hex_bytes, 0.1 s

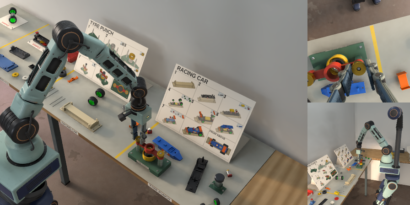R -40 1304 1222, 0 100 0, -78 0 63, 31. Base. Camera 1414, 1 67 74, 100 -2 0

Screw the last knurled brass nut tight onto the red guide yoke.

800800800804800A83DA5800800800
